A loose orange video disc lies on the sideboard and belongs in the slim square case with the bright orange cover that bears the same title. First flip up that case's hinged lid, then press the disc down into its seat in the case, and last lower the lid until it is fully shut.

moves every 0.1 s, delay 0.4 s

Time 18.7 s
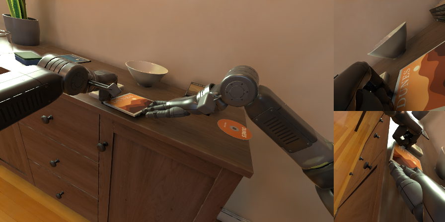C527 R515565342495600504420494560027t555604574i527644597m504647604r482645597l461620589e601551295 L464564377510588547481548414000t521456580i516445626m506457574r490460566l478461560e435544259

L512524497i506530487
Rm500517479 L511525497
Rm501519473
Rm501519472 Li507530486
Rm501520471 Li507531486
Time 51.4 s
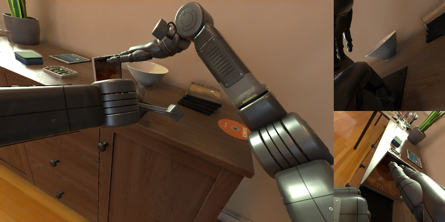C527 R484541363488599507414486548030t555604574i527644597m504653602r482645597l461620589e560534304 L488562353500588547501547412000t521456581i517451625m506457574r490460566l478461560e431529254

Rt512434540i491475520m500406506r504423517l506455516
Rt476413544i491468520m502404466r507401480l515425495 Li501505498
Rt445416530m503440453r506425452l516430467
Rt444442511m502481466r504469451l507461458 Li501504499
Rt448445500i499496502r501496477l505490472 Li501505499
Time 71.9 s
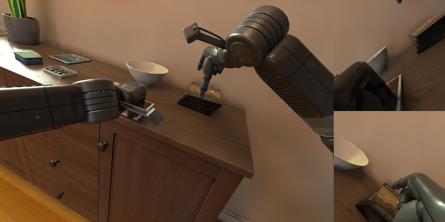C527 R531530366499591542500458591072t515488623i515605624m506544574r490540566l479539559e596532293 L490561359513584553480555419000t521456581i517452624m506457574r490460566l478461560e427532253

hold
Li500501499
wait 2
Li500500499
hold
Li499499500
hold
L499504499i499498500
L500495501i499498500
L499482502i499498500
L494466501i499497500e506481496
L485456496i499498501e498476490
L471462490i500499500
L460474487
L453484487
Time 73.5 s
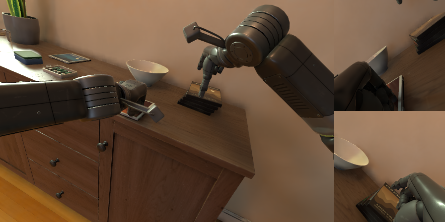C528 R531530366500591542500458591072t515488623i515605624m506544574r490540566l479539559e596531293 L490558359513584552480554418000t521456580i517453624m506457574r490460566l478461560e428528251

L452486487i500502500e469498482
L452487486e470498481
L452486485e471500480
L451487485i500499500e472504481
L452488486e475505483
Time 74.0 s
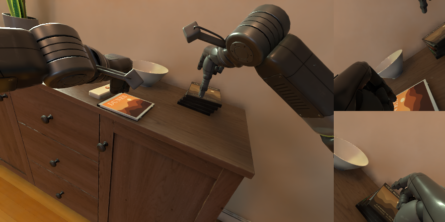C528 R531530366500591542500458591072t515488623i515605624m506544574r490540566l479539559e596532293 L474544355513584553480554418000t521456581i517452624m506457574r490460566l478461560e417522243

L460490489e480507486
L470492491i500501500e486506490
L484495494e493505496
Le498503500
Li500499500
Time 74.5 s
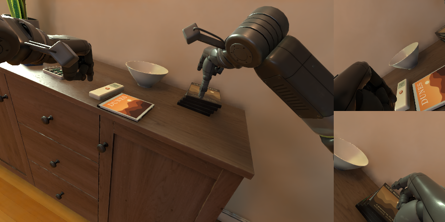C527 R531530366499591542500458591072t515488623i515605624m506544574r490540566l479539559e596532293 L451538349513584553480554418000t521456581i517453624m506457574r490460566l478461560e404523234

L500500499
hold
Li500501500
Li500500501
hold
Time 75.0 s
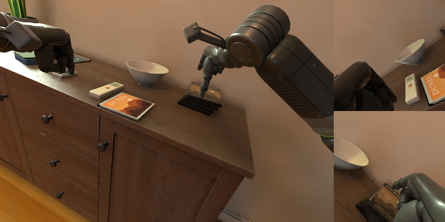C528 R531530366499591542500458591072t515488623i515605624m506544574r490540566l479539559e596532293 L446536347513584553480554418000t521456581i517453624m506457574r490460566l478461560e402523232

hold
hold
hold
hold
hold
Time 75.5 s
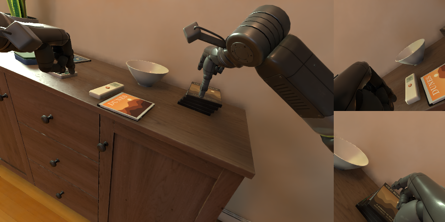C528 R531530366499591542500458591072t515488623i515605624m506544574r490540566l479539559e596532293 L446536347513584553480554418000t521456581i518453624m506457574r490460566l478461560e402523232

hold
hold
hold
hold
hold
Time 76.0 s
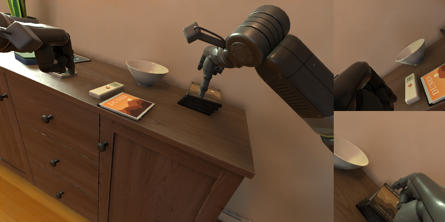C528 R531530366499591542500458591072t515488623i515605624m506544574r490540566l479539559e596532293 L446536347513584553480554418000t521456581i518453624m506457574r490460566l478461560e402523232

hold
hold
hold
hold
hold
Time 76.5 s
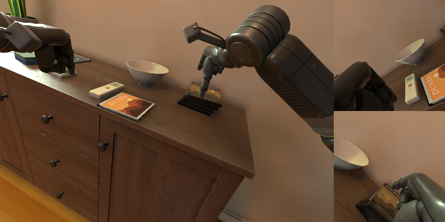C528 R531530366499591542500458591072t515488623i515605624m506544574r490540566l479539559e596532293 L446536347513584553480554418000t521456581i518453624m506457574r490460566l478461560e402523232

done
